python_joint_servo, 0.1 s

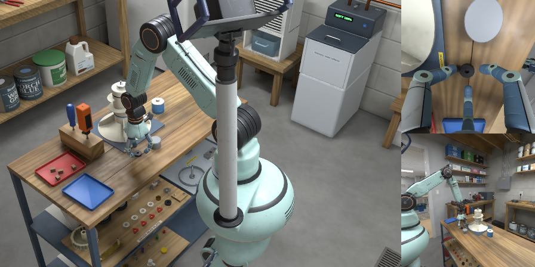R joints 15 43 113 4 19 -158, 424 -115 814, 0 0 -100, -76 64 0, 50, tips 0 -33 147, 28 16 147, -28 16 147. Torso joints 311. Base. Camera -331 1098 2045, 29 -72 -63, -92 -40 3
arm.servo_j([0.254, 0.756, 1.973, 0.066, 0.329, -2.756])
arm.gripper.move(0.050)
arm.move_thumb(0.000, -0.033, 0.147)
arm.move_index(0.028, 0.016, 0.147)
arm.move_middle(-0.028, 0.016, 0.147)
torso.move(0.311)
base.move(0.000, 0.000, 0.000)

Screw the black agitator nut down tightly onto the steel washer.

arm.servo_j([0.256, 0.785, 1.959, 0.069, 0.314, -2.761])
arm.gripper.move(0.046)
arm.move_thumb(0.000, -0.030, 0.146)
arm.move_index(0.025, 0.015, 0.146)
arm.move_middle(-0.025, 0.014, 0.146)
